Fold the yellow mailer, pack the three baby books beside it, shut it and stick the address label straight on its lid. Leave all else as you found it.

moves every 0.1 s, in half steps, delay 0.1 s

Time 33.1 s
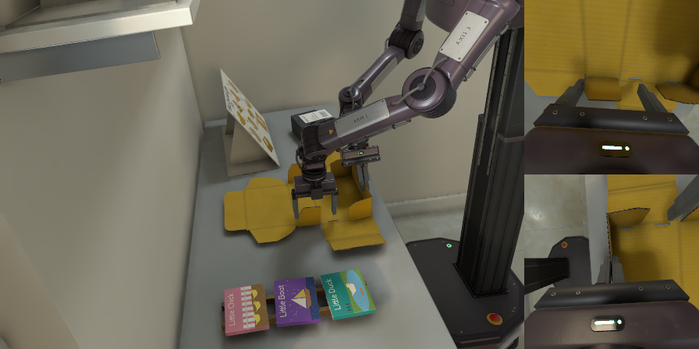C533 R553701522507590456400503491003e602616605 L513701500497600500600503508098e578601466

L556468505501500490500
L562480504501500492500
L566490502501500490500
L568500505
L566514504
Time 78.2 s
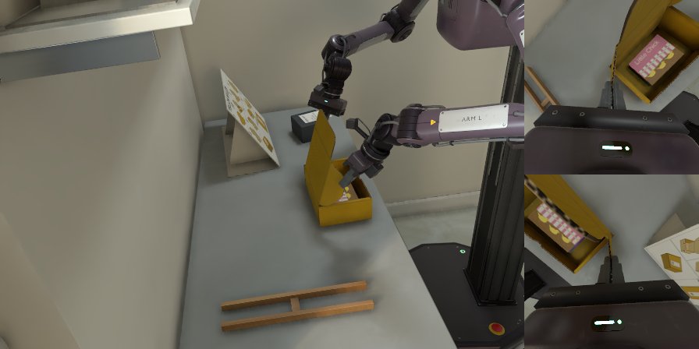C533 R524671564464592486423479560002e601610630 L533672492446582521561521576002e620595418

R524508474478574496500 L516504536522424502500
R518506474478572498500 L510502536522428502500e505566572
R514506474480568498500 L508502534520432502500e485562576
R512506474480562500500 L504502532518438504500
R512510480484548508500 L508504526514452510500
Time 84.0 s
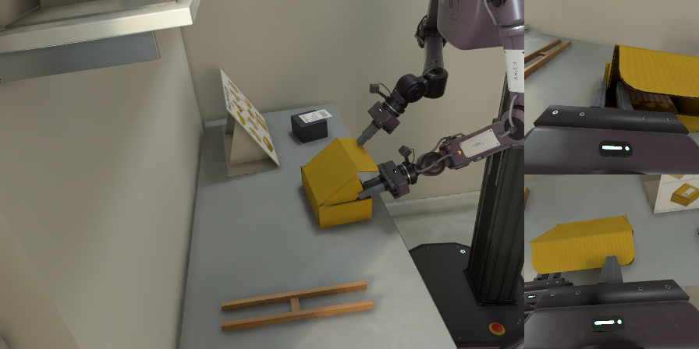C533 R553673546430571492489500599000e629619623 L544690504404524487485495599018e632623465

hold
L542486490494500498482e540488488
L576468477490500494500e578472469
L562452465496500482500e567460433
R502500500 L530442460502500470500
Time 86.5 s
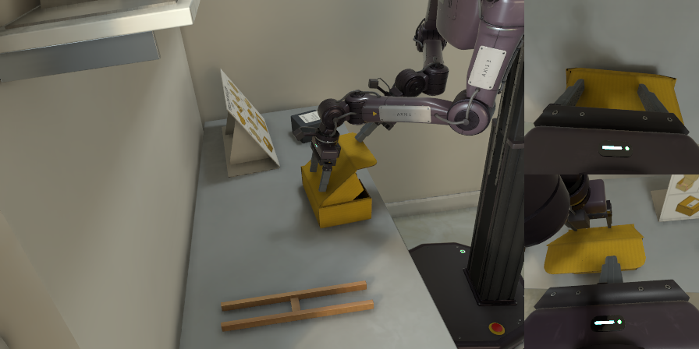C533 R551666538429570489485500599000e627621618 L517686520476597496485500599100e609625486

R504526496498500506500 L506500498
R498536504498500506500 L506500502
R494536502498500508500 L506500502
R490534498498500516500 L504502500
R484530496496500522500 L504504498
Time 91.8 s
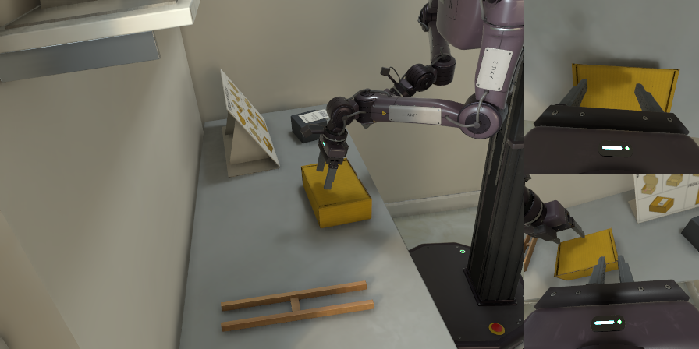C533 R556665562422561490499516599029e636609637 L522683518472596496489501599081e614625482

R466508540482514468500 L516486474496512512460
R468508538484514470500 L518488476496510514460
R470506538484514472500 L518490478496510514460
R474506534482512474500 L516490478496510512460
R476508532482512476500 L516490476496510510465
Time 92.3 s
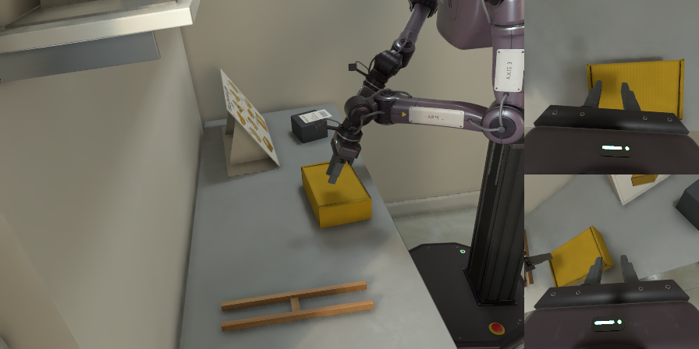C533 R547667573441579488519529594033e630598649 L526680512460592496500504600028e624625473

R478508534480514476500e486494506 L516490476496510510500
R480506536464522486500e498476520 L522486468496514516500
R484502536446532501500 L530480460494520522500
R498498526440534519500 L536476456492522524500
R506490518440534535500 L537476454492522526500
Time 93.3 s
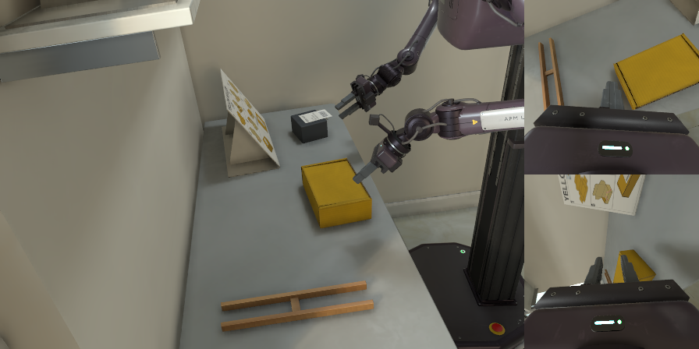C533 R543665590412532465527595518033e648592650 L542669491429570507530522593000e653607444

R508498504488510510500
R502500500
hold
hold
hold
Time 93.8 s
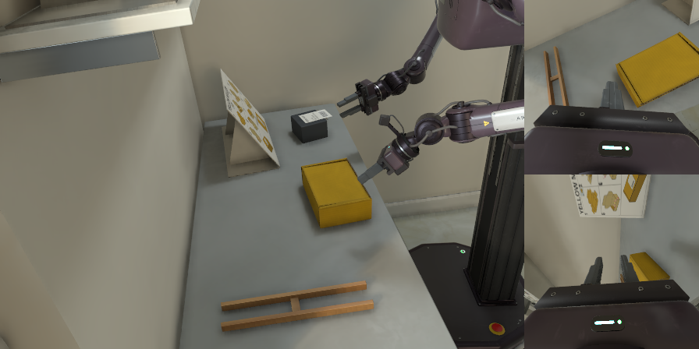C533 R544665591407521469520598507033e653597644 L543668489426566509533524591000e656602439

hold
R504498498
hold
R502498498
hold
hold
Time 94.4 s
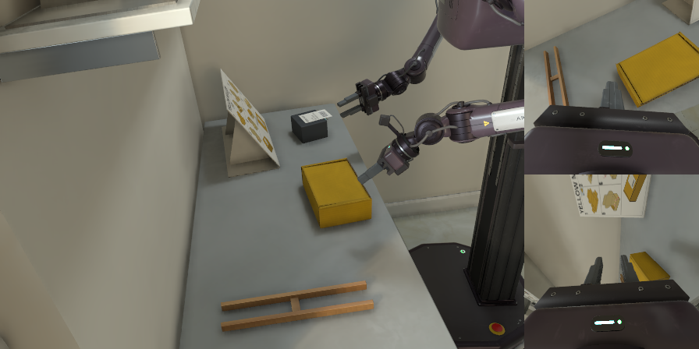C533 R544664590407521469520598507033e653597644 L543668489426566509533524591000e656602439

R514504542500500502500
R529508584500500504500
R533508600
R531508598498502504500
R531508598e502476514
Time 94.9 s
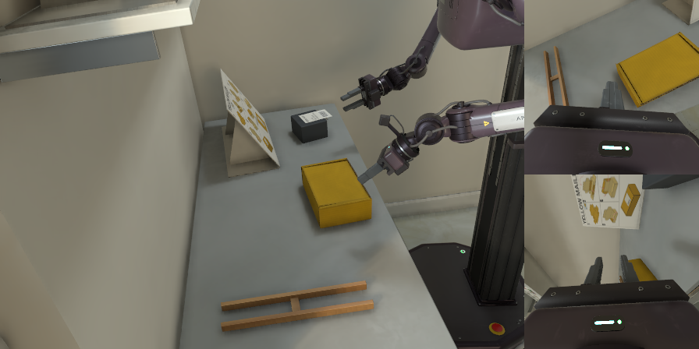C533 R550666608407520469518598507033e655591648 L543668489426566509533524591000e656602439

R531508596500502504500e502478512
R531508596500502504500
R531508596
R531508594498502502500
R529512594498502504500
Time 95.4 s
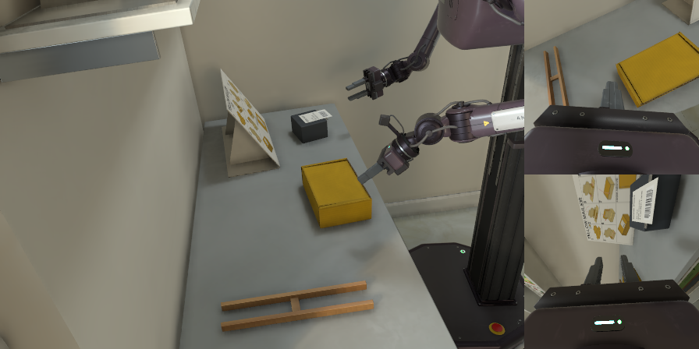C533 R558669635406517470516599505033e656585651 L543668489426566509533524591000e656602439

R523524592500502504500
R511538582
R489562546500502502500
R470574510
R474548494
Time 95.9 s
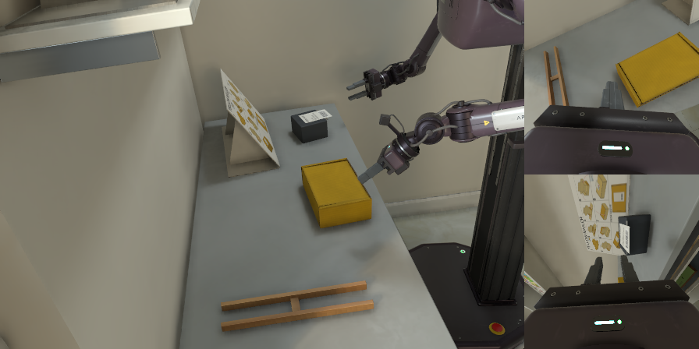C533 R560680655405514471513599504033e653597644 L544668489426566509533524591000e656602439

R490514496
hold
hold
hold
hold
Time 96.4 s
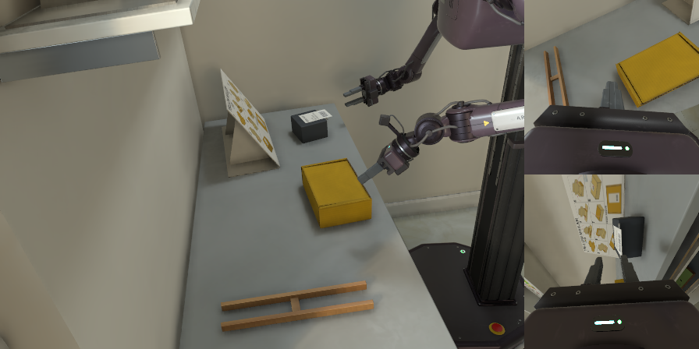C533 R558684654405514471513599504033e648603641 L543668489426566509533524591000e656602439

R474520490
R446538483500498500500
R436536479
R440528481
R446518481
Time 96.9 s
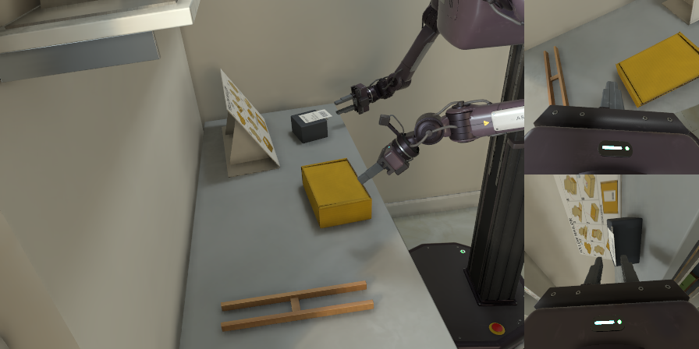C533 R547691651406514470513599504033e639609637 L543668489426567509533524591000e656602439

R452506483
R470502488
R488500494500500500467
R496496498
R500492500
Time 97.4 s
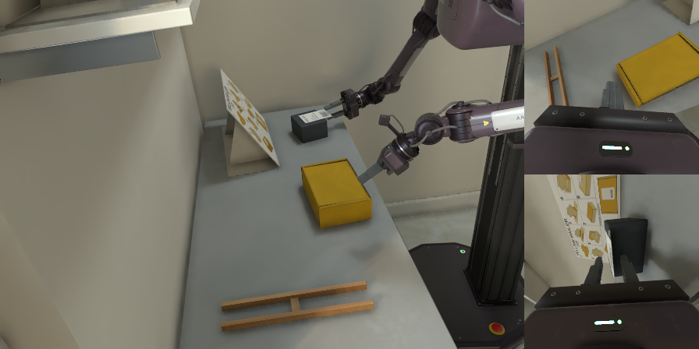C533 R537693648406513470513599504033e630612634 L543668489426566509533524591000e656602439

R502494498
hold
hold
hold
hold
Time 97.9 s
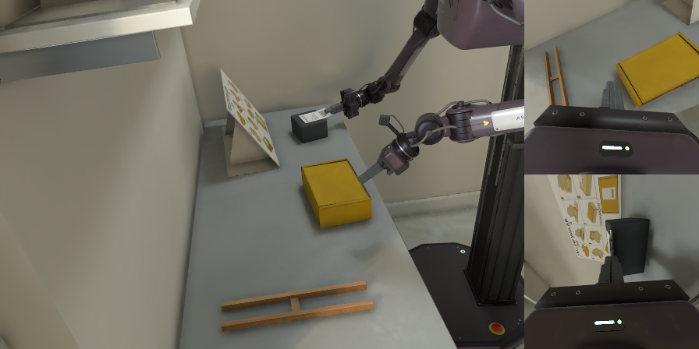C533 R537693648406514470513599504000e631612635 L543668489426566509533524591000e656602439

hold
R518492504
R536484510
R548472515
R546454511e552460535
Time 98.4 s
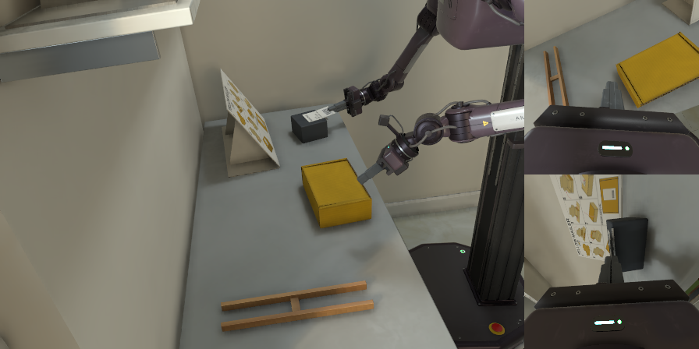C533 R542691649406514470513599504000e635610636 L543668489426567509533524591000e656602439

R544440488e562446541
R536436458500502500500e564438539
R519454424500504500500e546456521
R505476398500504502500e526484502
R497488386500504502500
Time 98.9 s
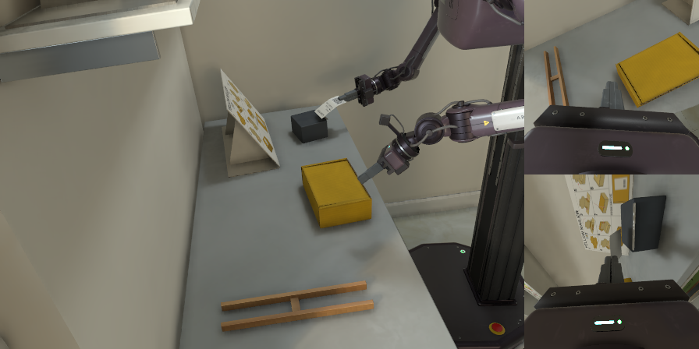C533 R551678639405515472514599504000e650597646 L543668489426566509533524591000e656602439

R497492386500504500500
R499492388500504500500
R499492388500504502500
R497492388500504502500e504526472
R497490388500504500500
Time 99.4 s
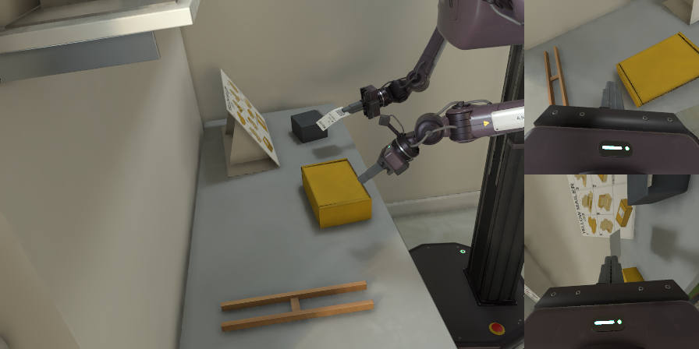C533 R549676608404514476513599503000e654600641 L543668489426566509533524591000e656602439

R499492388500504500500
R499492388500504500500
R497492388500504500500
R497492388500504500500e497536444
R499492390e493536440
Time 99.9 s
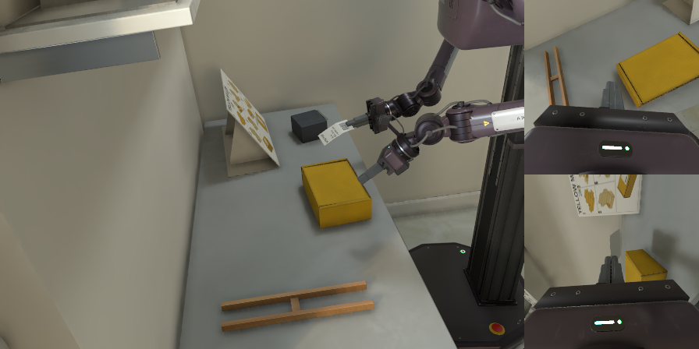C533 R548674577403514481514599503000e656609628 L543668488426566509533524591000e656602439

R499492390500504500500e495534432
R499492390500504500500
R497492390500504500500
R499494390500504500500
R499492398
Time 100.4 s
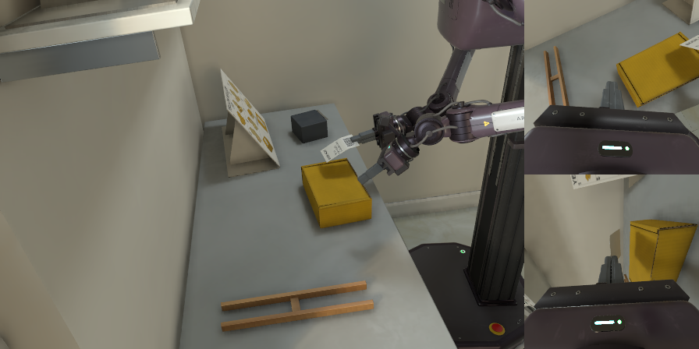C533 R547672546402514485513599503000e654618608 L543668488426566509533524591000e656602439

R499494438500502500500
hold
hold
hold
hold
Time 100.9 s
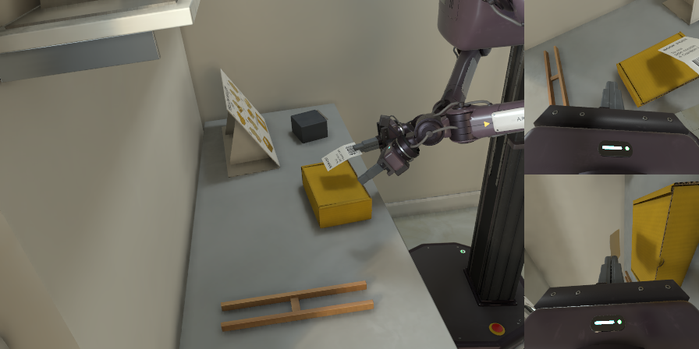C533 R547671534402514486513599503000e653621596 L543668488426566509533524591000e656602439

hold
hold
R502500504
hold
hold
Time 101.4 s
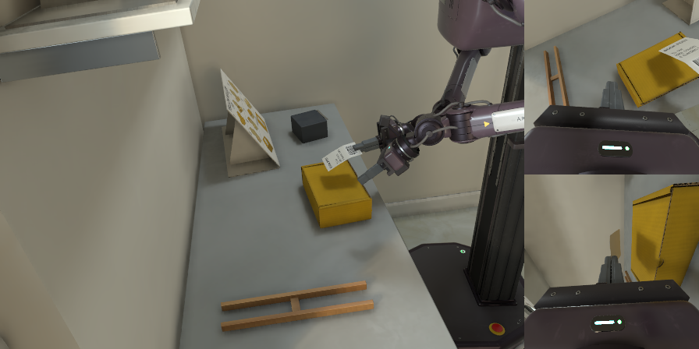C533 R547671535402514486514599503000e653621596 L543668488426566509533524591000e656602439

hold
hold
R490510498 L476510542500514490500
R480522496 L451522583502528480500
R474526496 L439526595502530476500
R476528498 L441526597502532476500
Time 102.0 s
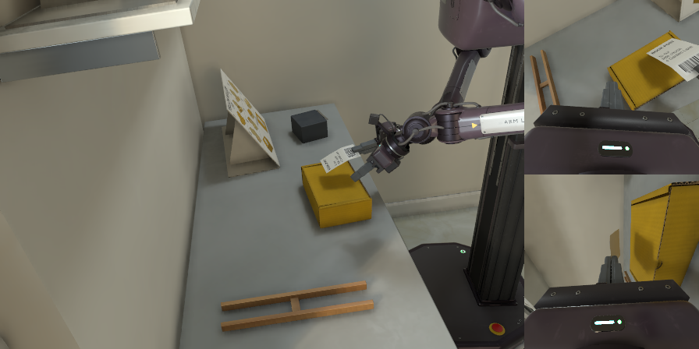C533 R545673534402513486513599502000e651622594 L538671497432571517544521588000e648608440

R480528498500498498500 L445524597502532476500
R484528498e472508488 L449524595502532476500e401554583
R492530500 L449524595502532476500
R498534500 L451526591502532476500
R500536500 L465536564502522482500
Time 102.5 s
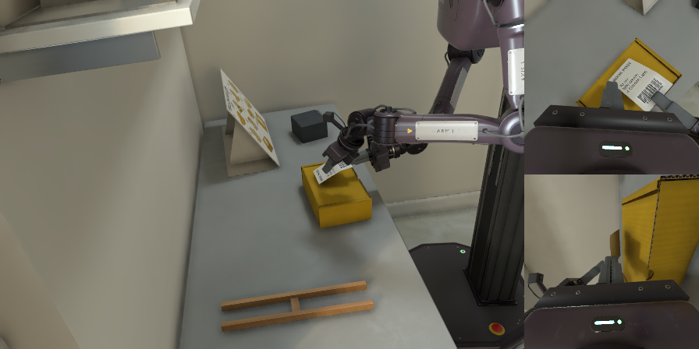C533 R539682533402514485514599503000e644623590 L522678523457584534570507571000e621623459

R502534500 L482546534502512492500
R504522500 L496546512
R504510498 L502538502
L504528500500500500500
R500500502500500500510 L502520500
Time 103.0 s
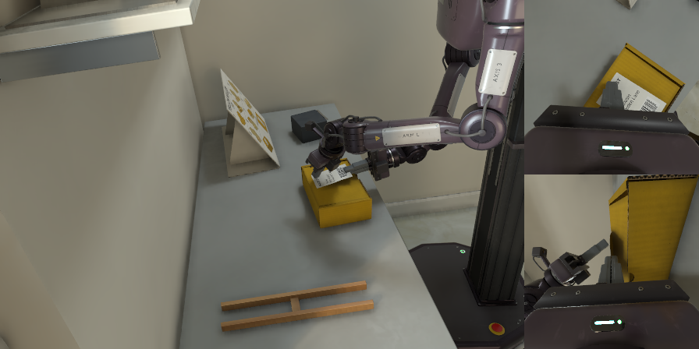C533 R539689533402514485514599503000e641624585 L516690532469587539578500562000e608624468

hold
R502498502 L502504500
hold
hold
hold
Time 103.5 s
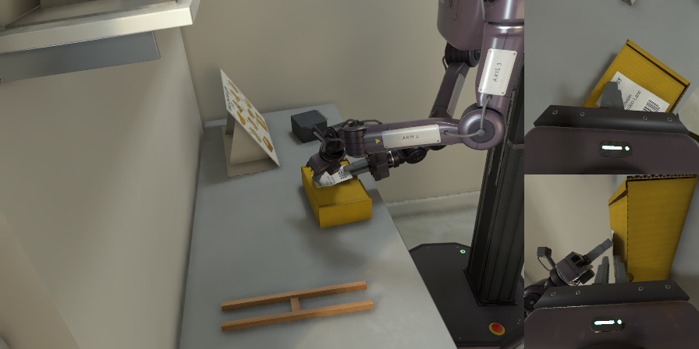C533 R539689533402514485514599503010e641624585 L517692532469586539578500562000e608624468

hold
hold
R530496506500500500506
R558496511
R570502515 L502504500
R558510517
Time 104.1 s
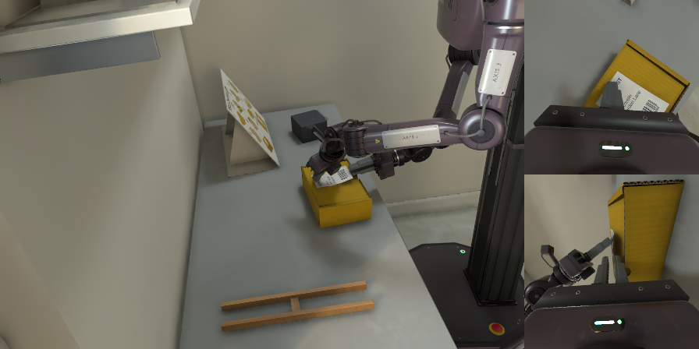C533 R545689534402515485515599503013e646623587 L517692532469586539578500562000e608624468

R528526530500502494500
R496538540500502490500e490504518 L502506500
R478532532500500492500e478506514
R474518518502500496500e478506506 L504506500
R484508506e486502502 L516506502
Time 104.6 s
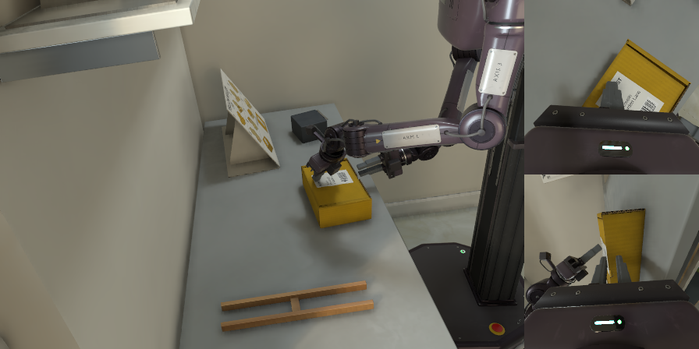C533 R550696542403520486520598503016e647623591 L517692532469586539578500562000e608624468

R496502502500500498500e498500500 L532506506
L544508508
L548508507
L546508505
L546508505
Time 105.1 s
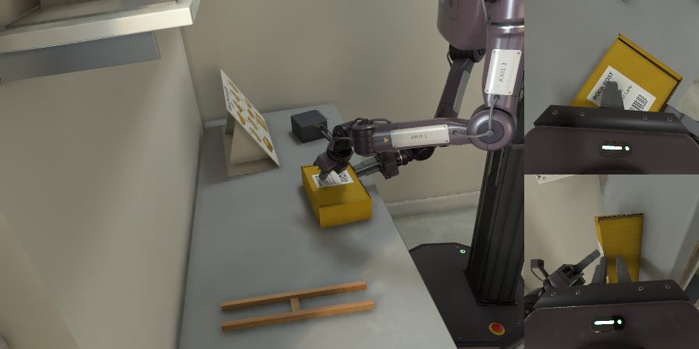C533 R549697543403521486521598503016e646623591 L523692533468586539578501562000e613624466

L546508507
L546508507
L546508505
L546508505
L546508507
